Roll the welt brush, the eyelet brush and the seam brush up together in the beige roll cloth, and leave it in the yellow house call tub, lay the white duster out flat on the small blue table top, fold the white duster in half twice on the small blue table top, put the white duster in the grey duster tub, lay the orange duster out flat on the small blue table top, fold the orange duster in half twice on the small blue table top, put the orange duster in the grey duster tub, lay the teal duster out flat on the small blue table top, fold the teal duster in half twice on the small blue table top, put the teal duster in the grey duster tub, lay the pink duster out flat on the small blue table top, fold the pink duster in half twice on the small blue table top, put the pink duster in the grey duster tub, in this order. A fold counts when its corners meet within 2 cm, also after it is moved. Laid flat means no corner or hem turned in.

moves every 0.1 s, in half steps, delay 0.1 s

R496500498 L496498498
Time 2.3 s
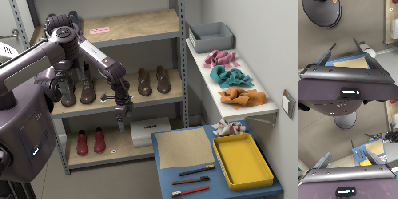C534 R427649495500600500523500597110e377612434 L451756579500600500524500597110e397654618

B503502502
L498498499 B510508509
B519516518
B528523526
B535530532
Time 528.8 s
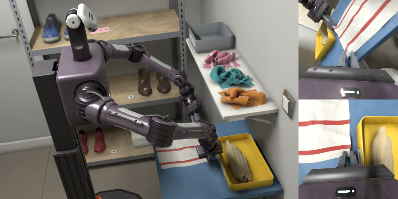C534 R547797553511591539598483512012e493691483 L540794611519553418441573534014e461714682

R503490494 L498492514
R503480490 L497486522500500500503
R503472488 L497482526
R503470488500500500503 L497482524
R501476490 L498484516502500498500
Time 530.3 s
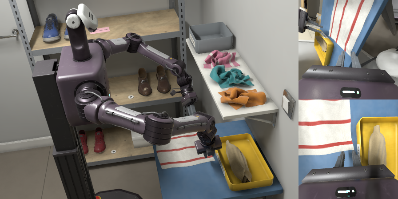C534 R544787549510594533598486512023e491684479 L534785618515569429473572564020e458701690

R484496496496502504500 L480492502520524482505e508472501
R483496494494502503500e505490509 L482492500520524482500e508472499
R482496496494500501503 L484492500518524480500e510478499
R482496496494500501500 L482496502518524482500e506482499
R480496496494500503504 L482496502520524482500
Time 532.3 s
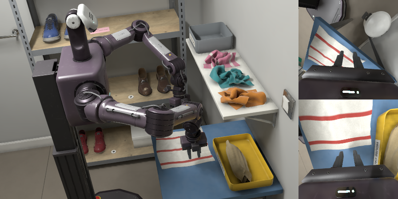C534 R527785546502599510599496512031e493679483 L517784615498597475580516557032e472681679

R484498500494500501503 L487498490517532494500
R482498500494500501500 L487500488517532494500e527484463
R482498500494500501500 L487500488515532496500e525484463
R484498500494500501500 L489500491515532496500e523484462
R486498502494502501500 L491498491515530496503
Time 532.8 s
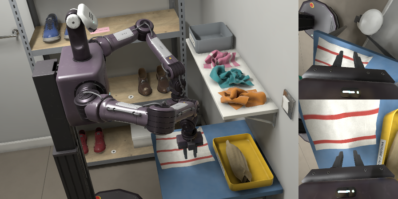C534 R523785546501600504599499512034e494678485 L514784612498599490595505531032e479677670

R486498502496500502500 L491498491513524495500
R488498501496500502500 L491498493508518497500
R490498501 L495498495506514497500
R494498501498500500503 L496500498504510498500
L496500500
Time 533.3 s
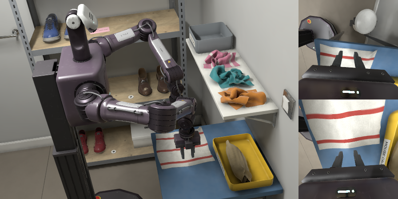C534 R520784546500600500599500512034e495678487 L512784610500600500599500512035e482675664

hold
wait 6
R498498502
hold
hold
hold
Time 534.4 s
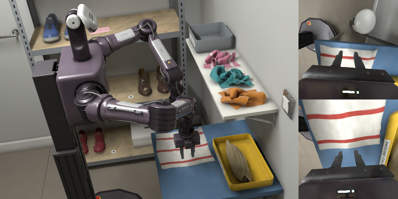C534 R520784546500600500599500512037e495678487 L512784610500600500599500511035e482675664

R498510504 L500510496
R497522506 L503522492
R499534506 L507534489
R499540508 L512540487500498498500
R497538508e510520521 L510536487
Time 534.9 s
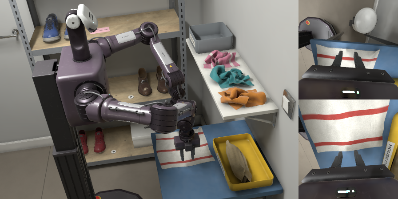C534 R520792548500600500599500512037e497682490 L514792607500600500599500512035e484680660

R499526506e510512517 L505526491
R498512504 L500514496
hold
hold
hold
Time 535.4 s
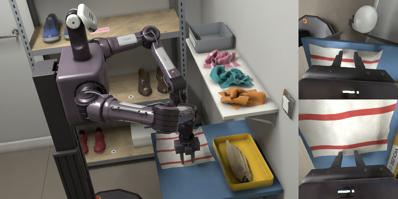C534 R520795549500600500599500512037e497683492 L515795606500600500599500512035e485682658

hold
hold
R500504500500500500497 L498502500
R500508500500500500495 L498506500500500500497
R498510500 L496510502
R498510500 L496510502498502500500
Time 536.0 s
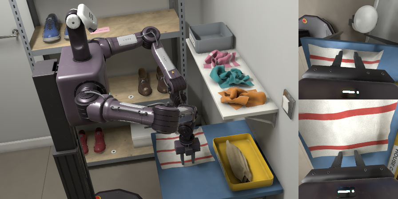C534 R520797548500600500599500512032e498684492 L515797606500600500599500512035e485683658

hold
R500500500 L498500502500500500500
L498498500
hold
hold
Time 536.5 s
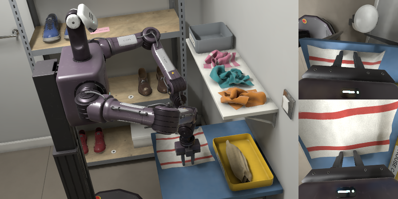C534 R520798548500600500599500512032e498685492 L515798606500600500599500511032e485684658

hold
L498500502
R496500500 L498502502
L496504502500498500500
R496500500 L496504500
R498502502500502500492 L496504500500500502490
hold
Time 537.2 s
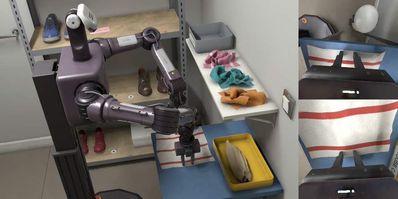C534 R520798548500600500599500512032e498685492 L515798606500600500599500512032e485684658

L498504502500500500490
R498502500
hold
L496504502500500500503
R498502500500500500494 L496504502500500500497
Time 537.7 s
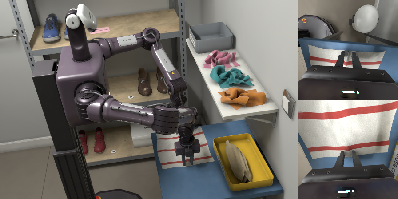C534 R520798548500600500599500511024e498685492 L515798606500600500599500512024e485684658

hold
hold
L498504502500500500494
hold
hold
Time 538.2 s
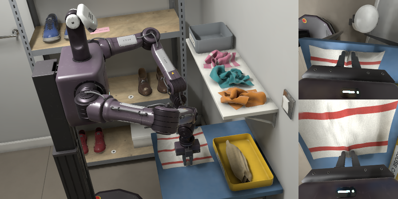C534 R520798548500600500599500511018e498685492 L515798606500600500599500512019e485684658

R496502500500500500494 L496502500500500500494
hold
L498504502
hold
hold
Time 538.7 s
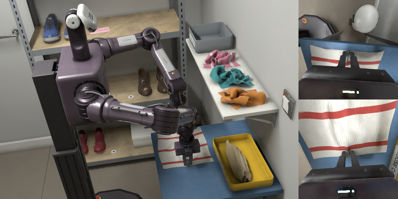C534 R520798548500600500599500511012e498685492 L515798606500600500599500512013e485684658

R498502500
R498502500500500500494 L498504502500500500494
R498502500500498500494 L498504502500500500494
R496502500500498502495 L498504502500500500494
hold
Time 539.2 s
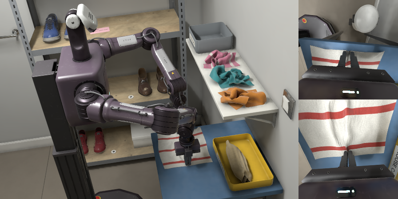C534 R520798548500600500599500512002e498685492 L515798606500600500599500512004e485684658

L496504502500500500495
hold
hold
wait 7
R496496500498500500500 L496496502
R496486500 L496486502502500502500
